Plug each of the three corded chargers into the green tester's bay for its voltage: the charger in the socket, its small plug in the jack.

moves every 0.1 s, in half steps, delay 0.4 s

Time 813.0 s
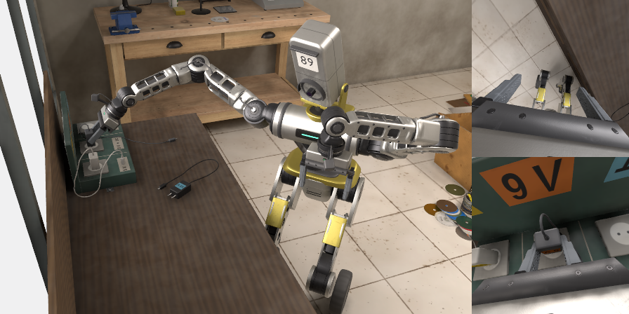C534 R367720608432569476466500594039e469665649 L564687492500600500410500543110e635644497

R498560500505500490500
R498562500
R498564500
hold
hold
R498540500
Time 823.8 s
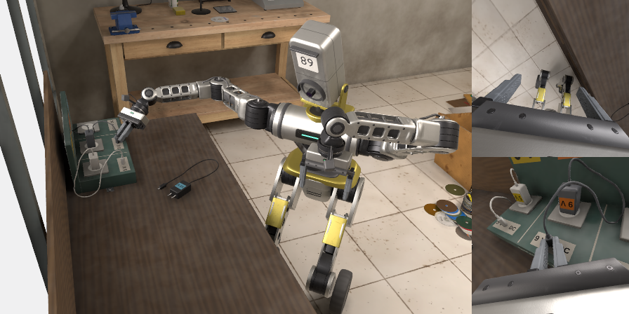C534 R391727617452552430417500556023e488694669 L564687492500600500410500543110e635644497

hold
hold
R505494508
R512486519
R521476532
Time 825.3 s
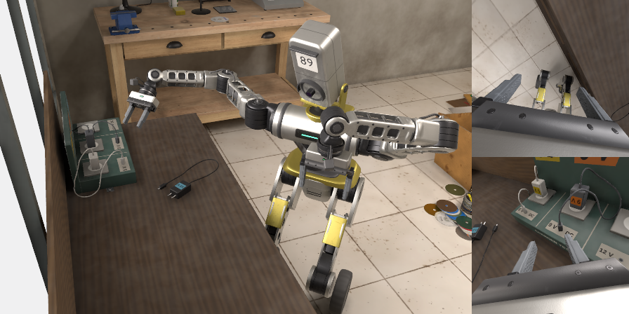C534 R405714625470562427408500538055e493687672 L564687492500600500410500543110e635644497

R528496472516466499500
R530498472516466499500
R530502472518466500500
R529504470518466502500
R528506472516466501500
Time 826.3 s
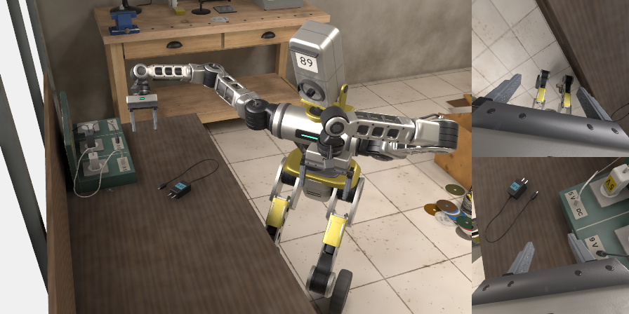C534 R420712610513583446403500476067e481678664 L564687492500600500410500543110e635644497

R524506472513466507500
R526506472513466509500
R524506472513466511500
R524504474513466511500
R522504474511466511500
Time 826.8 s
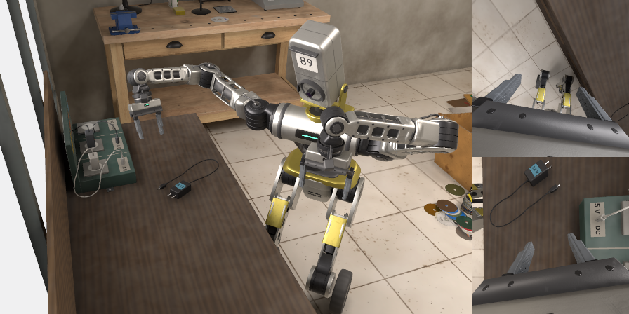C534 R429713602523592467417500444067e475676660 L564687492500600500410500543110e635644497

R522504474511466513500
R522506472509466513500
R522506472509468515500
R520504472509468515500
R520504472507466515500
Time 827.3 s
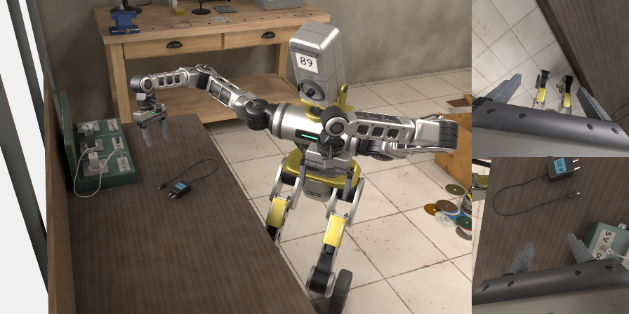C534 R435715594519597486440500420067e471676655 L564687492500600500410500543110e635644497

R521504470505466514500
R521504470505466516500
R521504470503466516500
R521504470503466516500
R519502467503466516500
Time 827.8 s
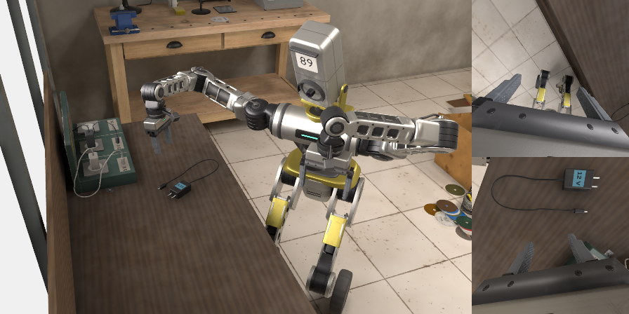C534 R441716586508600497469500405067e467678651 L564687492500600500410500543110e635644497

R519504467501466516500
R521504468499466516500
R521502468497468516500
R521502466497468516500
R521504466497466516500
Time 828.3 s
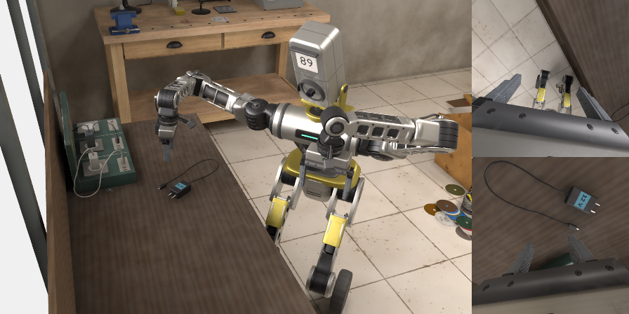C534 R447717577492600500502500400067e463679646 L564687492500600500410500543110e635644497

R521504466495466516500
R521502464493466515500
R521502464493466515500
R519504467493466515500
R517508469491466513500
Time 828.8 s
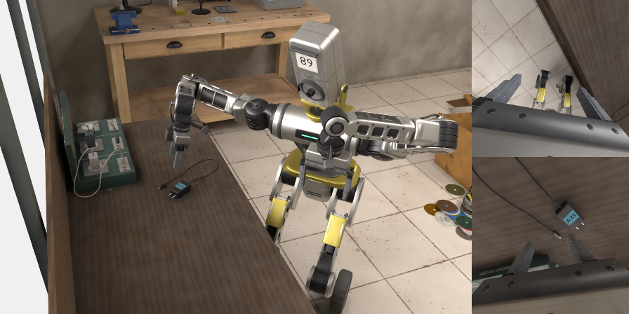C534 R452718568477597492534500406067e460681642 L564687492500600500410500543110e635644497

R514516475489466513500
R507520483489468513500
R503522490489470511500
R501524494489472509500
R500518498491480507500
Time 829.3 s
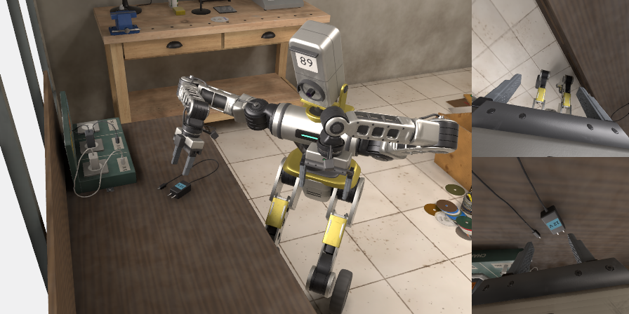C534 R457720559469592475563500422067e460681643 L564687492500600500410500543110e635644497

R500512500496488504500
hold
R500500500500498500500
hold
hold
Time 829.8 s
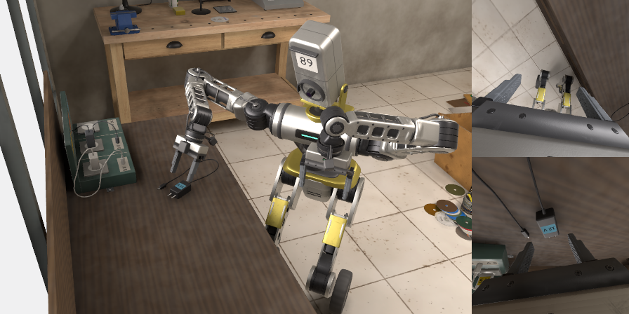C534 R458725558469587461578500438067e466677650 L564687492500600500410500543110e635644497

R498510496
R497522494
R493536491
R491544489
R493544489
R495538492
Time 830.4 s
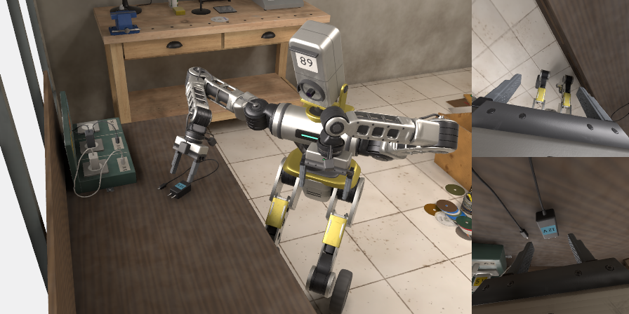C534 R458726557469587461579500438067e466677650 L564687492500600500410500543110e635644497

R495528494
R496518496
hold
hold
R500500500500500500460
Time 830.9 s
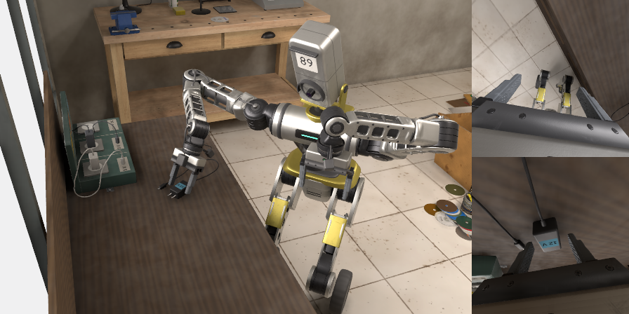C534 R455738554469587461579500438067e463678646 L564687492500600500410500543110e635644497

R500500500500500500460
R500500500500500500460
R502500500500500500490
R500500500500500500490
R500500500500500500490
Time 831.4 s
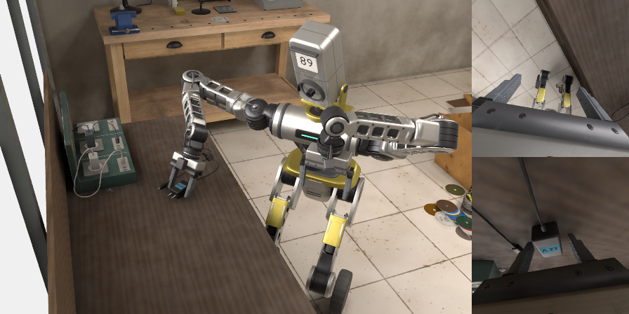C534 R455739554469587461579500438041e463678646 L564687492500600500410500543110e635644497

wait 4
R500492502500504500500
R500480502502510498500
R498464504504518494500
R495452508507524493500
R493452517509530491500
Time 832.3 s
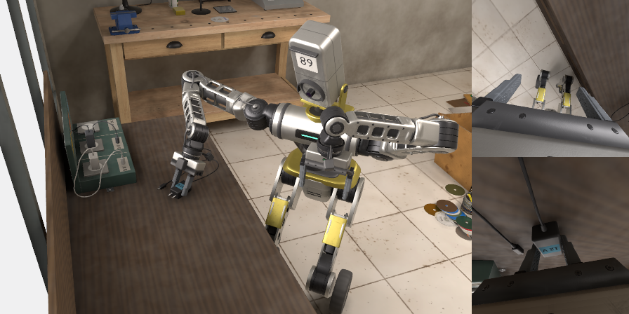C534 R455739554469587461578500437039e463678646 L564687492500600500410500543110e635644497

R488458527511532489500
R485468537509534489500
R480474545509534489500e505500510
R480476546507534489500e507504511
R480478545507534487500e509496515
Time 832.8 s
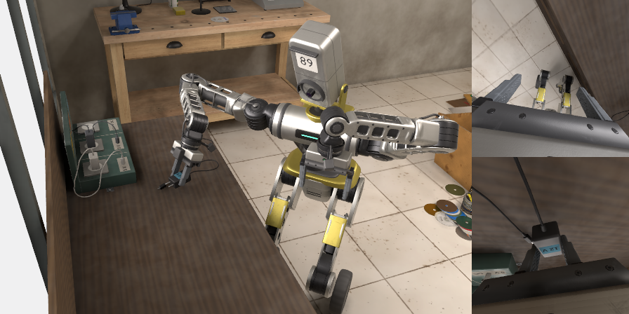C534 R454727558468592475561500421039e461681643 L564687492500600500410500543110e635644497

R480478545507534487500e509494513
R480478545505534486500
R480478545503534486500
R480476545503534486500
R482476543503534486500
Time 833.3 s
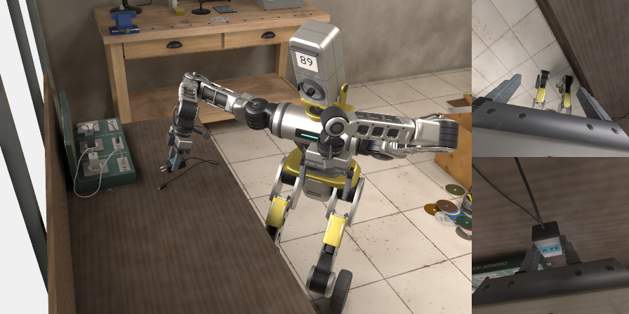C534 R448721571474596491532500405039e463680647 L564687492500600500410500543110e635644497

R482476543501534486500
R482478543499534486500
R482478543499534486500e520478520
R481476541499534486500e524464520
R481476541497534486500e527456516
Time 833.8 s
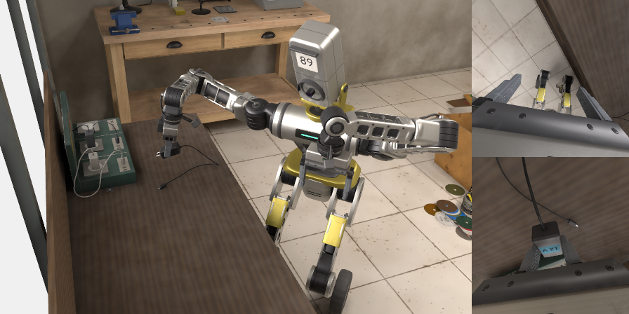C534 R444715582485599500502500400039e466678650 L564687492500600500410500543110e635644497

R483476541495534486500e527460514
R483476541495534488500e527462512
R481476539495534488500e525466510
R481476539495534488500e519478508
R481476539493534487500e515488507
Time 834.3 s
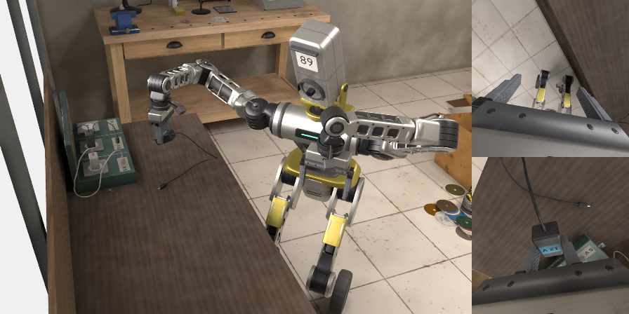C534 R439708593500600500470500405039e472671655 L564687492500600500410500543110e635644497

R481476539491534489500e519482508
R481476539491534489500e524472506
R481476539491534489500e516480503
R479474536491534491500e512492505
R479476538489534491500
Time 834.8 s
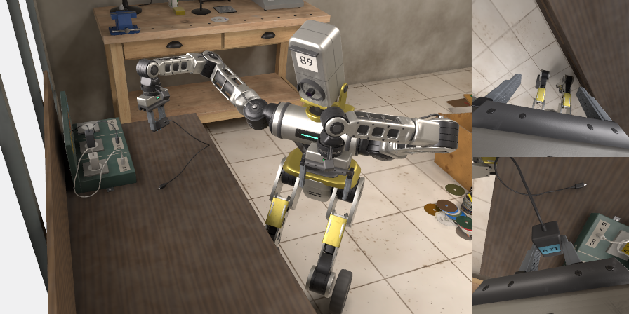C534 R433701605511599490437500422039e479662658 L564687492500600500410500543110e635644497

R479476538489534491500
R479476536489534493500
R479474536489534493500
R477474538487534493500
R477476536486534495500
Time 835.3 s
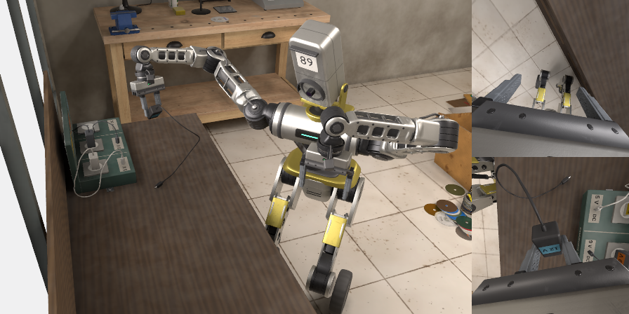C534 R427694616515596475415500447039e482660659 L564687492500600500410500543110e635644497

R477476536486532497500
R475474538486534497500
R475474538486534497500e504496500
R475474538486534499500e504494500
R475474538486534501500
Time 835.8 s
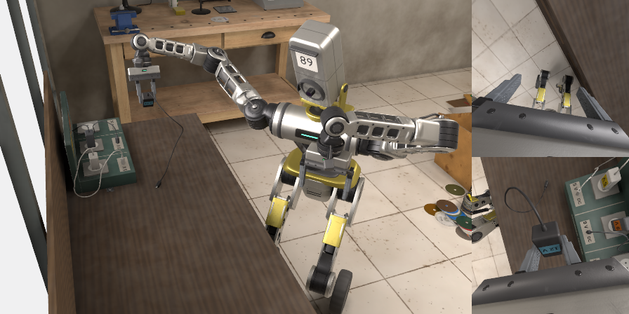C534 R422688625510591461403500474039e483660660 L564687492500600500410500543110e635644497

R473474538486534501500
R473474538486534503500
R473474538486534503500
R473474540486534503500
R473476540488534505500
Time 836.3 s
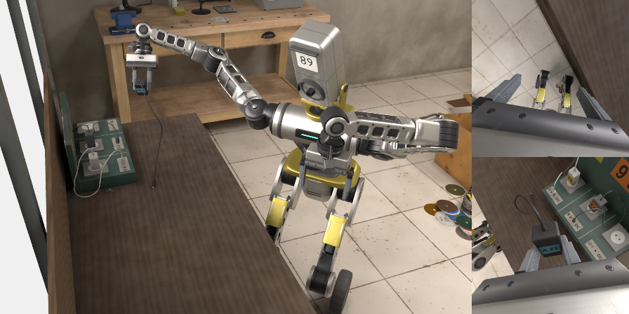C534 R414680637495584446401500510039e484660661 L564687492500600500410500543110e635644497

R473474540487534507500
R473472540487534507500
R469478538487534507500
R462492525487532507500
R455508508489528507500
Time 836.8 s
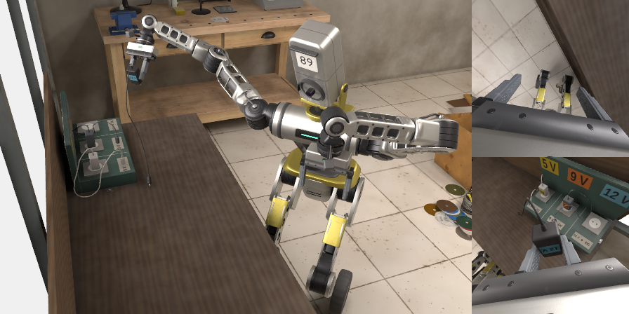C534 R406673648472576441409499542039e485660661 L564687492500600500410500543110e635644497

R445530485493524507500
R439548467493524507500
R433560456493522507500e495530510
R432564454493520507500e486526501
R430564452494520505500
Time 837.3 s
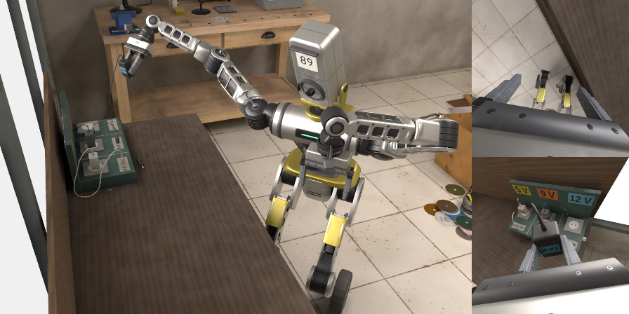C534 R395673653451567444425500566039e485664663 L564687492500600500410500543110e635644497

R430564452496520506500
R430566452495522508500
R432564454495522508500
R437560465495520508500
R444556479497518508500
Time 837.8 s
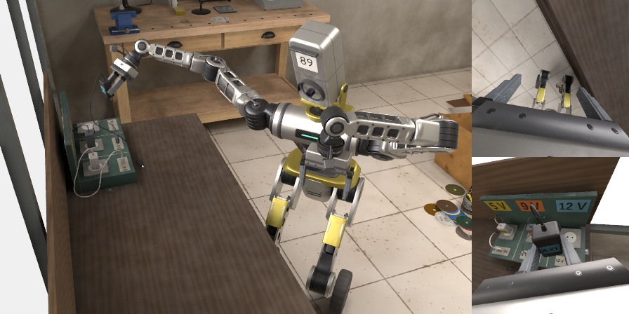C534 R375691640437560452440500580039e481672663 L564687492500600500410500543110e635644497

R453548506497518508500
R464540527498518506500
R475532540498516506500
R482526543499512506500
R487516535500508504500
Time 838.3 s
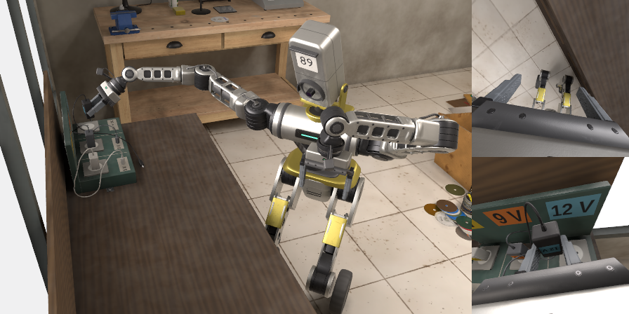C534 R359707633424554463456500590039e472679657 L564687492500600500410500543110e635644497

R492510521500506502500
hold
R500500502
hold
hold
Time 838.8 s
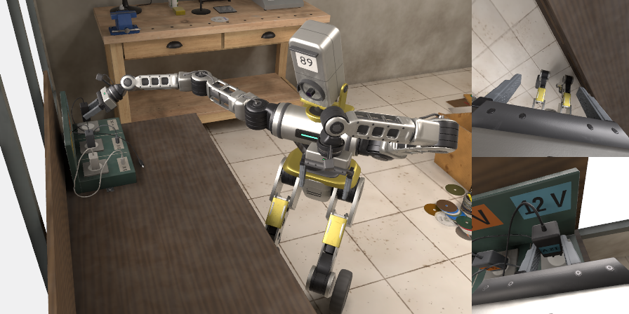C534 R354713643419550470465499594039e471683656 L564687492500600500410500543110e635644497

R500502500498500500500
R500508500
R500516500
R502520500
R502522500
R500522500
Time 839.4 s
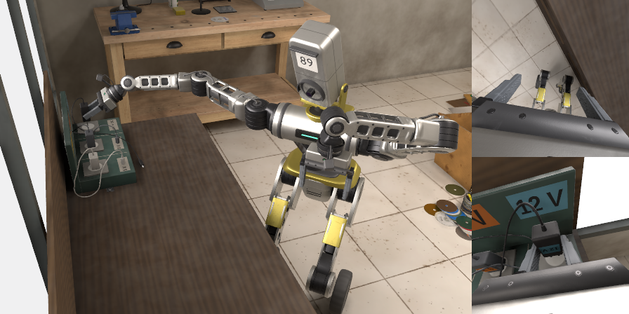C534 R354714643418550470466500594039e471683656 L564687492500600500410500543110e635644497

R500524500
R500528500
R498532500501500494500
R498532498502500494500
R498540498
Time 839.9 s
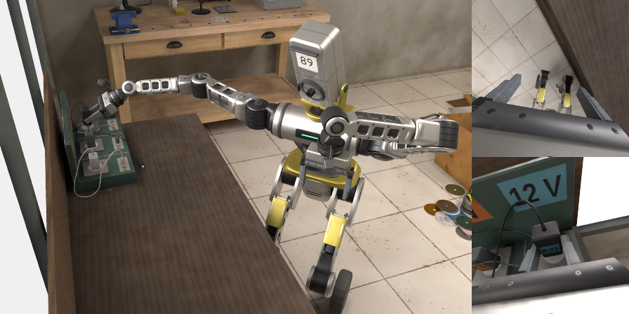C534 R354718643418549470466500594039e471686656 L564687492500600500410500543110e635644497

R498544498503498492500
R498548500
R498548500505500488500
hold
R498542500
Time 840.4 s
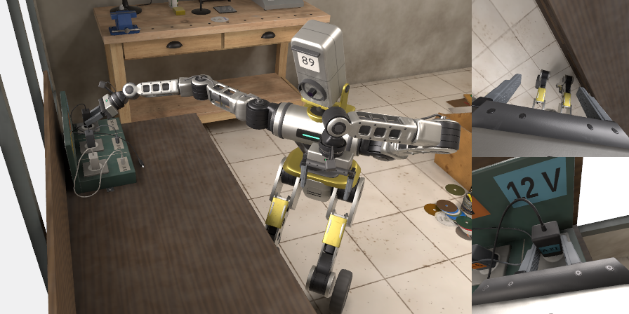C534 R354720643417547470466500594039e470688656 L565687492499600500410499543110e635644497

R498544500
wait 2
R498522498
R498502498505498490523
R500498500
R500492500
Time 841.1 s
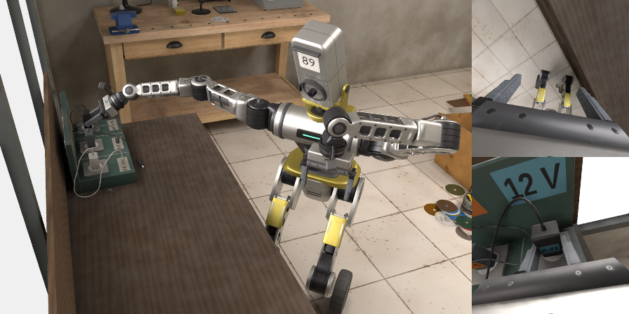C534 R354721643418548470466501594039e470688656 L565687492499600500410499543110e635644497

hold
hold
hold
hold
R510496505
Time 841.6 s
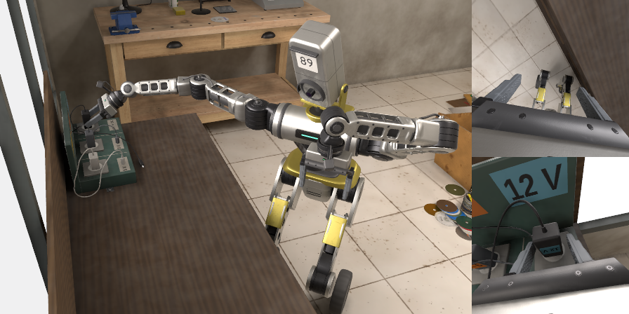C534 R354721643420552470465500594062e470686655 L564687492500600500410500543110e635644497

R519488508
R537476515
R551468518500502498494
R557462517500504496500
R555460509501506492477
R546464498503514486500
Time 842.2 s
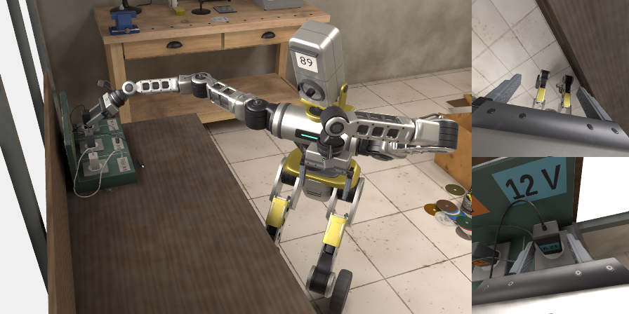C534 R357719644420552470465500594062e474683660 L564687492500600500410500543110e635644497

R537468485505520482487e518390475
R534476473506524478500e506386454
R535484469504526474500e499398442
R535494467502528474500e495414435
R537500465502528474500e494428433
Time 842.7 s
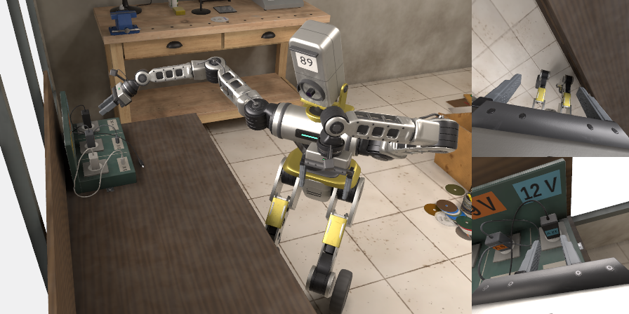C534 R371709646422559479474501597027e485663663 L564687492500600500410500543110e635644497

R537504463500528474500
R539504461498528474497
R541504461498528474500
R542504459498526476500
R540504459494526475500e492494479
